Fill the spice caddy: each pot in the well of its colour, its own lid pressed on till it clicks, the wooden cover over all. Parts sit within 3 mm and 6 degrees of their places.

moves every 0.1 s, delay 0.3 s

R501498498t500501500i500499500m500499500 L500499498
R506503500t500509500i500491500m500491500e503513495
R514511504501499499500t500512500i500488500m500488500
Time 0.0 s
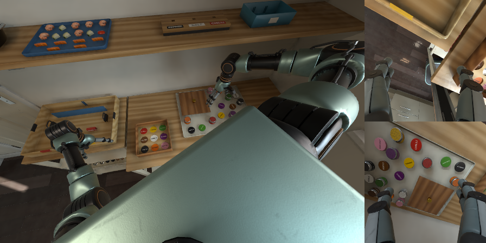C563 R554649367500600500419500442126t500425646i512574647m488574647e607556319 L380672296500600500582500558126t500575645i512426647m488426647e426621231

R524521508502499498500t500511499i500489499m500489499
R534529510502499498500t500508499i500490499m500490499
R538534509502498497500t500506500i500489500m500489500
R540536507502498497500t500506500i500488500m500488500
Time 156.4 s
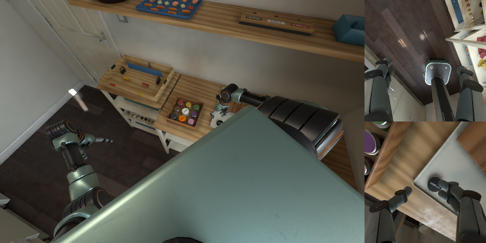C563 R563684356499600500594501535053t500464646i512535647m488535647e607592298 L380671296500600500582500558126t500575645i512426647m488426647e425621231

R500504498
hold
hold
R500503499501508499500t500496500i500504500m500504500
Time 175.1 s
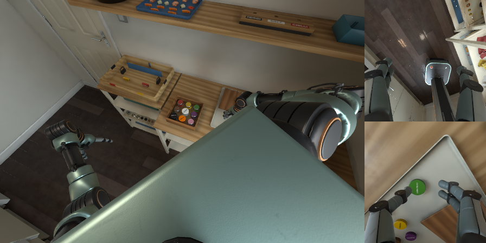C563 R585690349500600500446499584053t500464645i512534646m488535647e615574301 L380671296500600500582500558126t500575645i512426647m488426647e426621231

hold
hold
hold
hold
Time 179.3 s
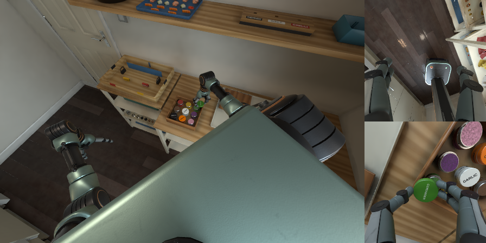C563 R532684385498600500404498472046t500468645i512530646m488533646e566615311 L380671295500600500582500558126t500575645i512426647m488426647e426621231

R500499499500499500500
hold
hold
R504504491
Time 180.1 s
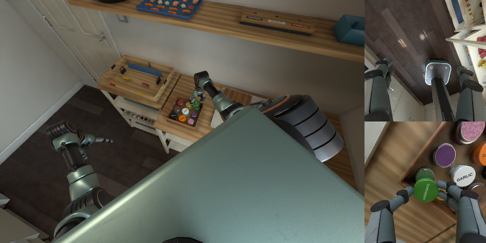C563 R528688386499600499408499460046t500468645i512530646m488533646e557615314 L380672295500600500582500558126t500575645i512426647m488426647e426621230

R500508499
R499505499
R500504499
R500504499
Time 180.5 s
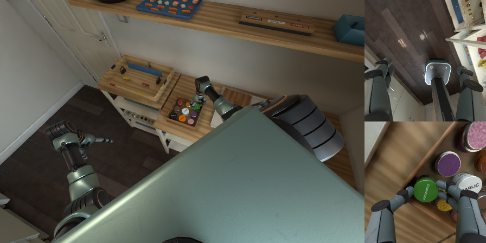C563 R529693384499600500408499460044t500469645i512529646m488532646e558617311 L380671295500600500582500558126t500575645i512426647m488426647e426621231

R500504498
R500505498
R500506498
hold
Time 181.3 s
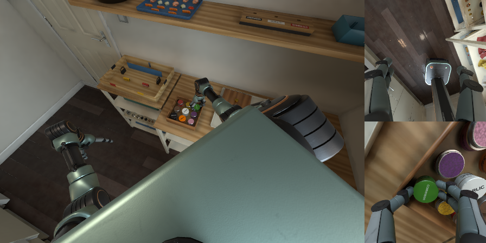C563 R529696385499600500408499460044t500469645i512528646m488532646e556617312 L380672296500600500582500558126t500575645i512426647m488426647e426621231

Rt500504500i500498500m500497500
R501502498t500499500i500501500m500501500
Rt500498500i500502500m500502500
Rt500497500i500503500m500503500
R501501498t500497500i500503500m500503500
R501498498t500497500m500501500
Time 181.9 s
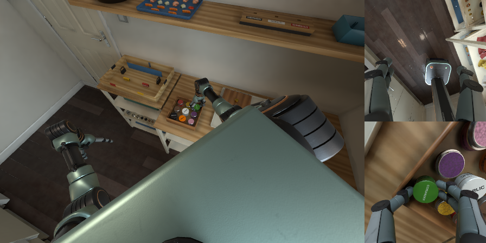C563 R529696384499600500408499460046t500468645i512529646m488533646e556617312 L380672296500600500582500558126t500575645i512426647m488426647e426621231

R502490498t500497500
R504481498t500497500
R513476495
R526476491t500499500i500502500
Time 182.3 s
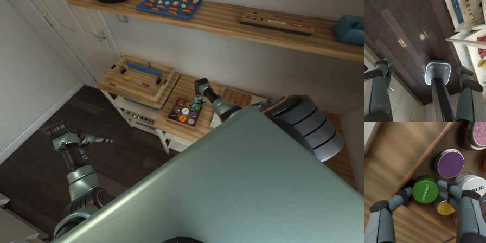C563 R528695384499600500408499460051t500466645i512532646m488535646e556617311 L380672295500600500582500558126t500575645i512426647m488426647e426621231

R541485485
R548494484
R553498483
R553499483
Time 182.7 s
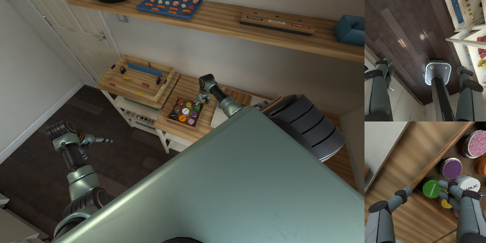C563 R536686382499600501408499460053t500464645i512533646m488535646e566616309 L380672295500600500582500558126t500575645i512426647m488426647e427621230

R551499482
R552498482i500501500
R552498482
R552498482499500500500
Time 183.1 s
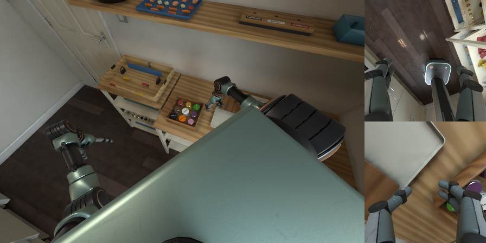C563 R558686375499600500408499460054t500464645i512534646m488535646e587609304 L380671296500600500582500558126t500575645i512426647m488426647e426621231

R553498482
R553499483
R553499482
R552498482
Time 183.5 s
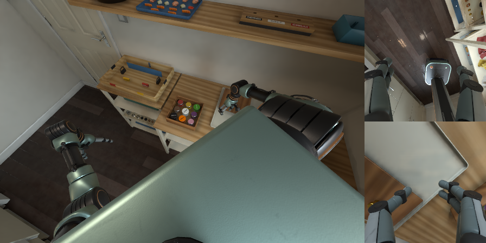C563 R581686367499600500408499460054t500464645i512535646m488535646e605592302 L380671296500600500582500558126t500575645i512426647m488426647e426621231

R552498481
R552498482
R552497482
R551498483
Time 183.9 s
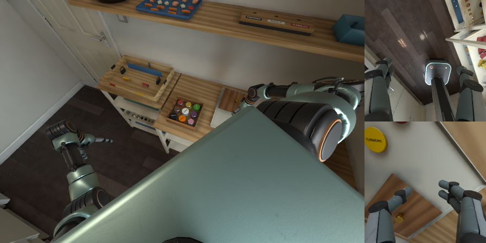C563 R604686360499600499408499460054t500464645i512535646m488535646e613572305 L380671296500600500582500558126t500575645i512426647m488426647e425621231

R551503483500500499500
R548509483
R533517486
R516522491
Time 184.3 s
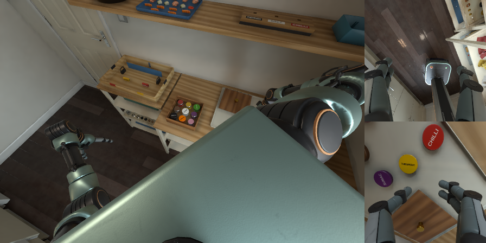C563 R627686353499600499408499460054t500464645i512535646m488535646e614564307 L380672296500600500582500558126t500575645i512426647m488426647e426621231

R504515496
hold
hold
R500498498500500500500
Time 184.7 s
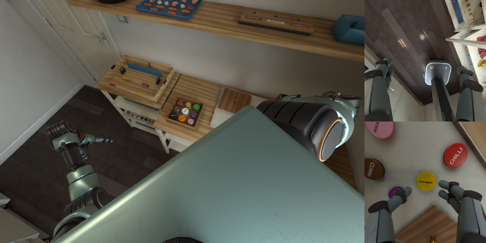C563 R639694349499600499408499460054t500464645i512535646m488535646e613580298 L380671296500600500582500558126t500575645i512426647m488426647e425621231

hold
hold
hold
hold
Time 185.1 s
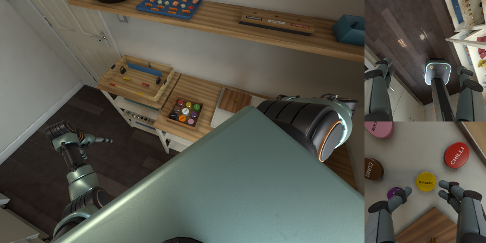C563 R639694349499600499408499460054t500464645i512535646m488535646e613582297 L380672296500600500582500558126t500575645i512426647m488426647e426621231

hold
R498498499
hold
hold
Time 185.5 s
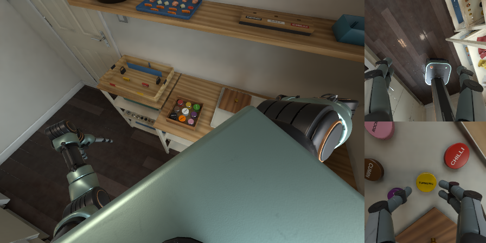C563 R639695349499600499408499460054t500464645i512535646m488535646e613582297 L380671296500600500582500558126t500575645i512426647m488426647e425621231

hold
R499507496t500496500i500504500m500504500
R499516494
R499518495501500500500
R499515498
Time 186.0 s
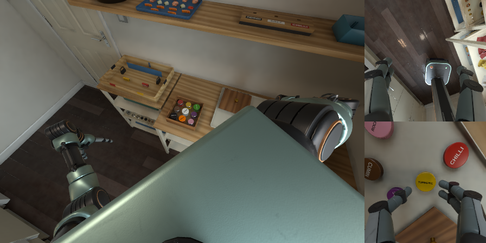C563 R639694349499600499408499460054t500464645i512535646m488535646e613582297 L380671296500600500582500558126t500575645i512426647m488426647e425621231

R499509499
R499505498
hold
R500499498500500500500
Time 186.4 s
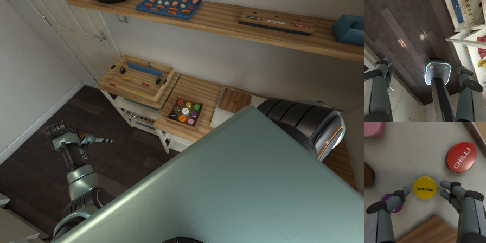C563 R638702348499600500408499460061t500460645i512538646m488539646e609591296 L380671296500600500582500558126t500575645i512426647m488426647e425621231

R500499499i500500501
hold
hold
R500500499t500504500i500496500m500496500
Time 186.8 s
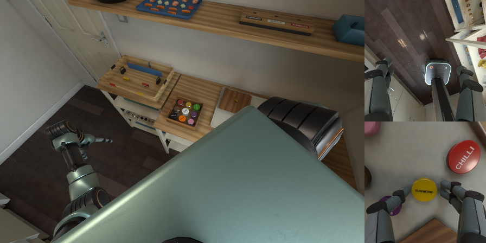C563 R638703348499600500408499460061t500460645i512538646m488539646e608592296 L380671296500600500582500558126t500575645i512426647m488426647e425621231

R500501500t500512500i500488500m500488500
Rt500512500m500488500
Rt500507500i500493500m500494500
Rt500502500i500501500m500498500
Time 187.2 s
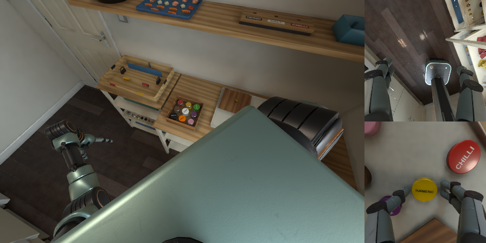C563 R638703348499600499408499460060t500461645i512538647m488538646e607593297 L380672296500600500582500558126t500575645i512426647m488426647e426621231

Rt500505499i500499499m500496499
hold
R500500499t500507499i500495499m500493499 L500499499
R500493499
R499484499
R493474502
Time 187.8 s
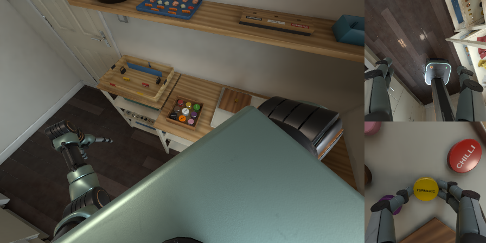C563 R639703349499600500408499460047t500468645i512532646m488532646e607593297 L380672296500600500582500558126t500575645i512426647m488426647e426621231

R484467505
R473468508
R461475511
R453484514
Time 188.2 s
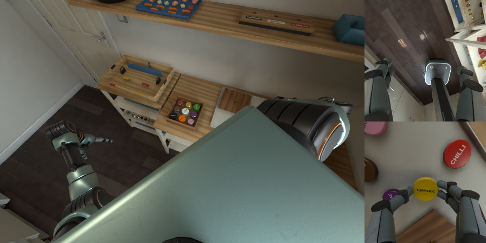C563 R636696350500600500408499460046t500468646i512531646m488532647e612585296 L380671296500600500582500558126t500575645i512426647m488426647e425621231

R451492515
R452496516
R453497515
R452498515
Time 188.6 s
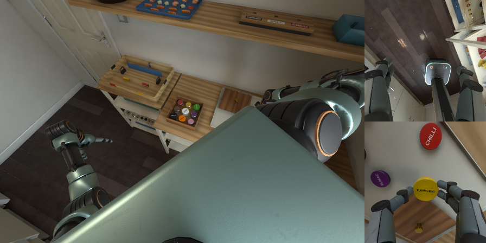C563 R619687355500600499408500460046t500468646i512531646m488532647e615566306 L380672296500600500582500558126t500575645i512426647m488426647e425621231

R450498516
R451498517
R450499517
R451500516
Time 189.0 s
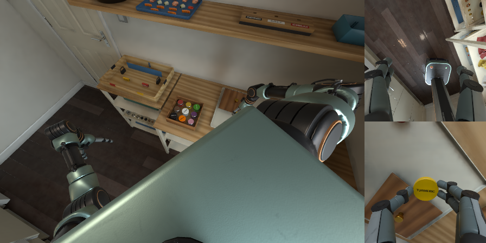C563 R598686363499600499408499460046t500468646i512531646m488532647e613574304 L380671296500600500582500558126t500575645i512426647m488426647e425621231

R451499516
R451498516
R451499516
R451499516
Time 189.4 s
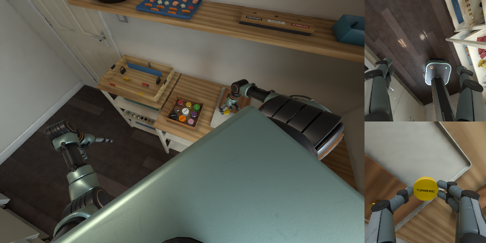C563 R577686370499600499408499460046t500468646i512531646m488532647e604593302 L380671296500600500582500558126t500575645i512426647m488426647e426621231

R451499516
R451499516
R451499516501500500500
R451498516
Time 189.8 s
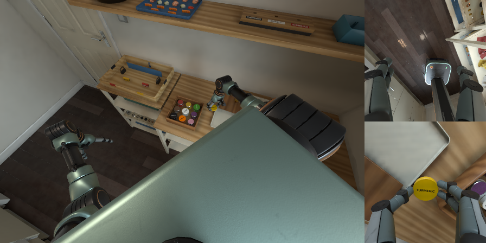C563 R555686378499600499408499460046t500468646i512531646m488531647e587608306 L380671296500600500582500558126t500575645i512426647m488426647e426621231

R450498516
R452499516
R451499516
R456498514
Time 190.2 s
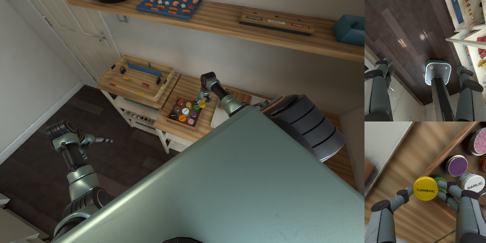C563 R534686386499600500408499460046t500468646i512531646m488531647e566615311 L380671295500600500582500558126t500575645i512426647m488426647e426621231

R466498511
R478498506
R492498502
R499499499
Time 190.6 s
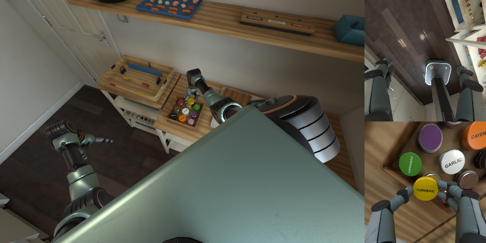C563 R515686393499600500408499460046t500468646i512531646m488531647e545612319 L380672295500600500582500558126t500575645i512426647m488426647e426621230

hold
hold
hold
hold
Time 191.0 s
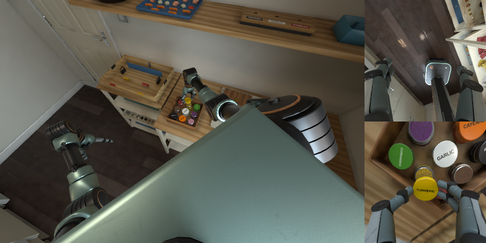C563 R511686394499600500408499460046t500468646i512531646m488531647e539610321 L380671295500600500582500558126t500575645i512426647m488426647e426621230

R501498499t500507498i500497500
hold
hold
R501499498
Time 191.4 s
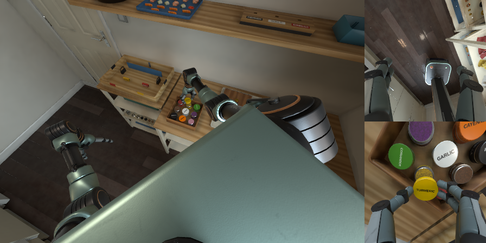C563 R511686394499600500408499460046t500468646i512531646m488531647e539610321 L380672295500600500582500558126t500575645i512426647m488426647e426621230

hold
R501499497t500508498i500495499m500492498
R504503492t500513497i500491498m500488497
R506507487500501500500t500514496i500490498m500487497
R506510489t500515496
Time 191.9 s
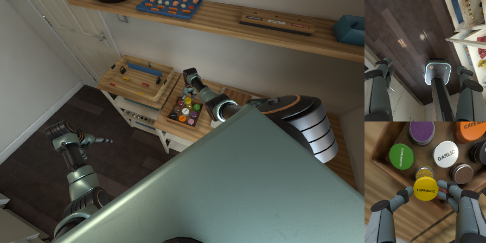C563 R511686394499600500408499460046t500468645i512532647m488532647e539610321 L380671295500600500582500558126t500575645i512426647m488426647e426621230

R504511494
R501510497
R499507499
R500506499
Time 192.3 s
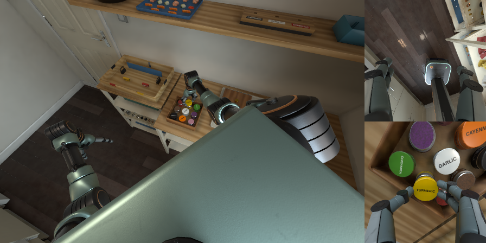C563 R513689391499600500408499461045t500469645i512531646m488531646e542613318 L380671295500600500582500558126t500575645i512426647m488426647e426621230

R500505499
R500504498
R501504498
R501504498
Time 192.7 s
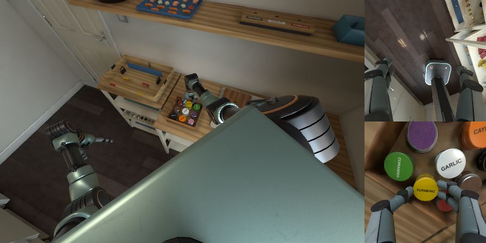C563 R513694390499600500408499461045t500469645i512531646m488531646e541612319 L380672295500600500582500558126t500575645i512426647m488426647e426621230

R500505498
hold
hold
hold
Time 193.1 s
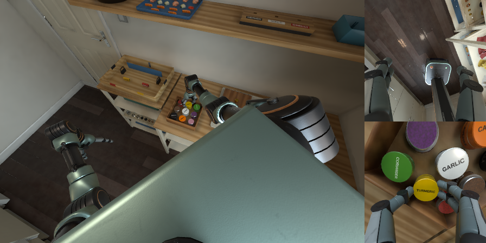C563 R513695391499600500408499461045t500469645i512531646m488531646e540612320 L380671296500600500582500558126t500575645i512426647m488426647e426621231

Rt500507499i500495500m500494499
R501502498t500499500i500499500m500500501
Rt500499500i500501500m500502500
R501501498t500498500i500503500m500503500
Rt500497500i500503500m500503500
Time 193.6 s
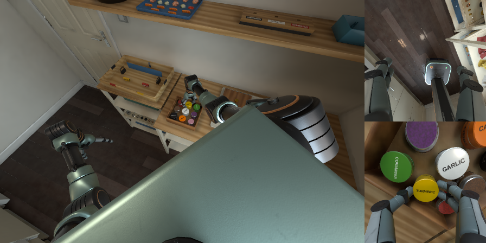C563 R513696391499600500408499461045t500468645i512531646m488531646e539611320 L380672296500600500582500558126t500575645i512426647m488426647e426621231

R500496498m500502500
R500488498i500502500
R503480498t500499500m500501500
R513476495t500499500
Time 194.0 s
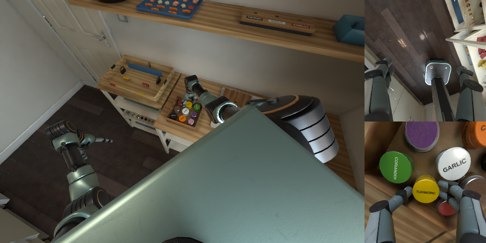C563 R513696390499600500408499461051t500465645i512534646m488534646e540612319 L380671295500600500582500558126t500575645i512426647m488426647e426621230

R526477491500501500500
R539486486499504500500
R548495483499508500500
R553499481500510500500
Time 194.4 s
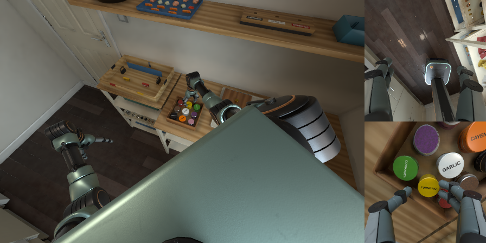C563 R517688389499600500408499461054t500464645i512535646m488535646e545614317 L380672295500600500582500558126t500575645i512426647m488426647e427621230

R553499481500510500500
R551498482500510500500
R551498482500510500500
R551499482499509500500
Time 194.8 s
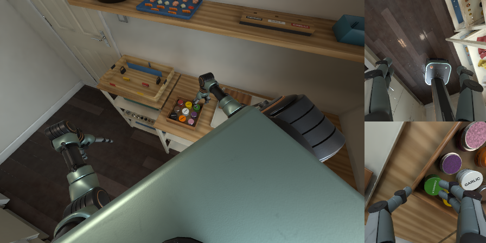C563 R537686382500600500404500472054t500464645i512535646m488535646e565616310 L380671295500600500582500558126t500575645i512426647m488426647e426621230

R551499482499509500500
R552498482500510500500
R553498481500510500500
R551498482500510501500
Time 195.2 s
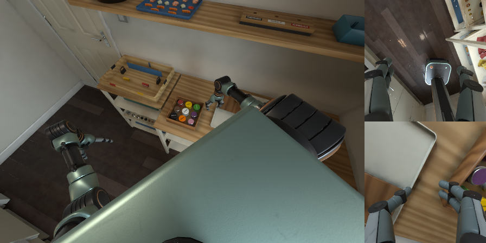C563 R559686375500600500401500486054t500464645i512535646m488535646e587608305 L380671296500600500582500558126t500575645i512426647m488426647e426621231

R551498482500510500500
R551498482500509500500
R550499482500509500500
R551499481500510500500
